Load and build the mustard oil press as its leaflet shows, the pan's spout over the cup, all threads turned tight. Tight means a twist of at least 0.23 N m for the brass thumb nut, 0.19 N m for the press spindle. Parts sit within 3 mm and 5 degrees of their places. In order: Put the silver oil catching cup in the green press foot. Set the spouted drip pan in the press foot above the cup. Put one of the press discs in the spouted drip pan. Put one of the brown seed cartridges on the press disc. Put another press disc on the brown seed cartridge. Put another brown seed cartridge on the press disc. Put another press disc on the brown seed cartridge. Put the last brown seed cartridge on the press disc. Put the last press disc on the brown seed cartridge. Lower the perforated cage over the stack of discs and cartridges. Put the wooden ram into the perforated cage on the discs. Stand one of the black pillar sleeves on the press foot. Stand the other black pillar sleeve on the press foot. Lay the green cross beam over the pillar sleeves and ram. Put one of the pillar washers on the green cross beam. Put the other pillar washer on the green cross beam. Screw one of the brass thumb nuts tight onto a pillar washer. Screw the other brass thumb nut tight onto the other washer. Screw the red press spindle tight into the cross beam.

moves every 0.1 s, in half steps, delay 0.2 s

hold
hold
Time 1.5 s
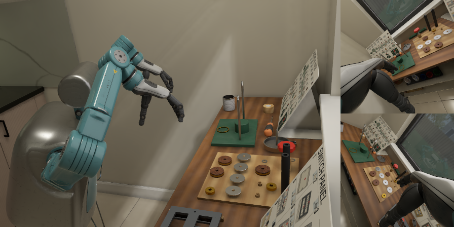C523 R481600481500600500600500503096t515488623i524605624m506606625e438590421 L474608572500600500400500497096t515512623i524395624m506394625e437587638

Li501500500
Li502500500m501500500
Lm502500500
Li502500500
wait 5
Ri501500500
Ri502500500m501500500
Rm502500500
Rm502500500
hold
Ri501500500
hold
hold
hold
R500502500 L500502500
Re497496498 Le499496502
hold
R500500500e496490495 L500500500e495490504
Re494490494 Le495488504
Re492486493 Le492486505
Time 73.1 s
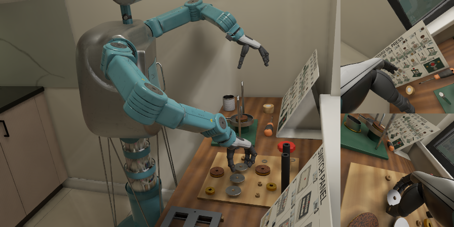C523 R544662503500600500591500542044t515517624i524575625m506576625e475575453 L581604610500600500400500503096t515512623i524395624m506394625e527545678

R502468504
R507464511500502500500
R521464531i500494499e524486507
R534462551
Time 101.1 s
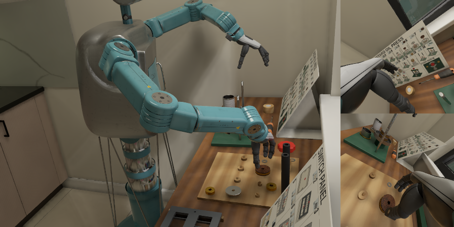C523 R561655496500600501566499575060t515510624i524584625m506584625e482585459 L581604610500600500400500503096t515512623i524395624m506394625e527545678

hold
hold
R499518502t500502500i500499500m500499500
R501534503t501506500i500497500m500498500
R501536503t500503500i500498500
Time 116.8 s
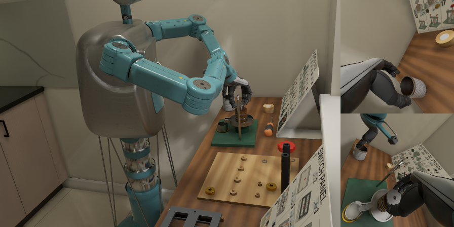C523 R558632574500600500586500551043t515517624i524574625m507576625e512589493 L558644646484598513439500421070t515496624i524411626m506410625e527565681

hold
R503504499 L500514500t500499500i500499500e504502493
R505510499e503496499 L498530499t500495500i500501500m500502500e506510490
R505512499e502496501 L499538497t500498500
R505508499 L501536498t500498500i500501500
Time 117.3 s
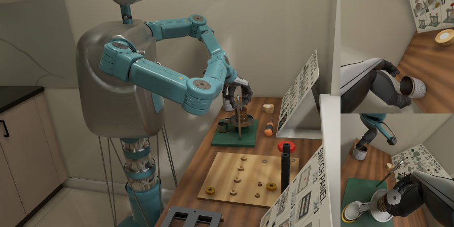C523 R558633574500600500586500551043t515517624i524574625m507576625e512589493 L557647646484598513439500421069t515495624i524411626m506411625e528566680

R504508500 L500528500t500494500i500504500m500504500
R503512499 L499520502t500499500i500499500m500501500
R500514500 L500510500t500495500i500502500m500503500
R497516501 L500504500t500502500m501500500
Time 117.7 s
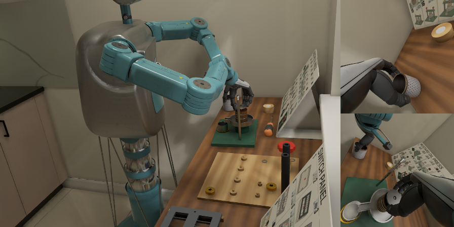C523 R559635574500600500586500551043t515517624i524574625m507576625e512590493 L557653646484598513439500421061t516490624i524414626m506414625e528569678

Lm501500500
R500504500 Lm500499500
hold
hold
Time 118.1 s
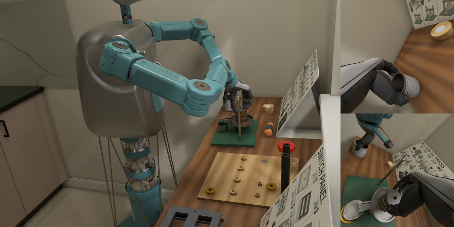C523 R559638574500600500586500551043t515517624i524574625m507575625e511591493 L557653646484598513439500421062t515491624i524414626m507414625e528569678

Rt500506500i499497500m500497500 Lt500495500i500504500m500505500
Rt499500500i500500501m500500501
Rt500499500i500501500m500501500 Li500504500m500505500
R500498500t500499500i500502500m500502500 Lt500501500i500505500m500505500
R500480500t500498500i500502499m500502499 Lm500501500
R500462500t500497500i500503500m500503500 Lt500497500i500501500m500501500
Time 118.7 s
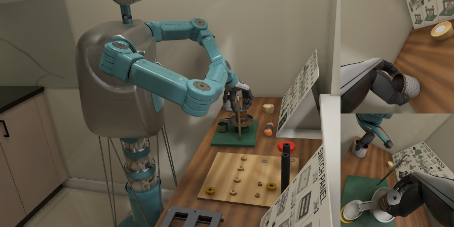C523 R559638574500600500586500551046t515516624i524576626m507577626e511591493 L557653645484598513439500421056t516489624i524418626m507418625e528569678

R502456497t500497500i500504500m500503500 Lt500488499i500502499m500503499
R509462489i500504500m500503500 L498498499t501481498i499505499m500507498
R528470473 L500488500t501480497i499508499m500509498
R547480454 L501474498500502500500t501481497i499510499m500511498
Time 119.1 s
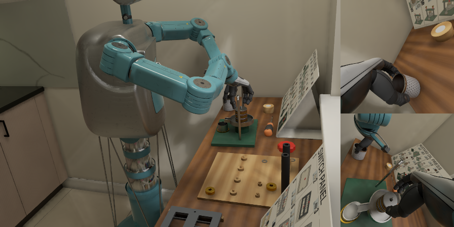C523 R559631573500600500586499551052t515513624i524579626m507580625e512587492 L557653645484598513439500421054t515488624i524419625m506419625e528569678

R562486437 L499464490500504500500i499511499
R571490426 L495458478500506500500
R574490421 L487454457500512500500i499510499
R570490416 L480452436500518500500e519476469
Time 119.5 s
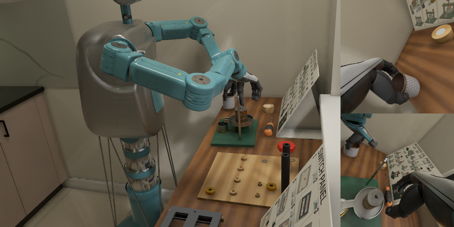C523 R569627563500600500586500551054t515513624i524581625m507581625e511583487 L557648644484598513438500422052t516487624i524419625m506419625e528566679

R559490407e490478470 L476448420500526500500e524474456
R546492401 L472446411500534500500e523476451
R531490395 L469446404500534500500e525472440
R516492393 L468446403500532500500e525454424
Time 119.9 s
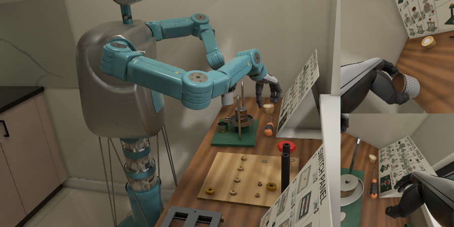C523 R582625548500600500586500551054t515513624i524581625m507581625e510580483 L554640633486598514429500430052t516487624i524420625m507420625e531563674

R502492389 L473446402501532503500e521436412
R492490390 L479446400501532503500e514432412
R483492394 L486446400500534500500e507448420
R477492395 L494446403500534500500e502464431
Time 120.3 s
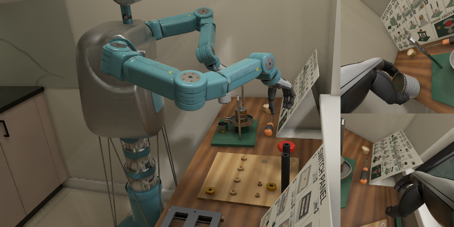C523 R585623523500600500586500551054t515513624i524581625m507581625e502577471 L547627611490598518412500452052t516487624i524420625m507420625e536550654

R476490394 L511444404500530500500e498468438
R474492393 L527448406499528502500e496476441
R474492393 L543456414497530501500e496476453
R473496395e476498478 L551470423498532499500e498498468
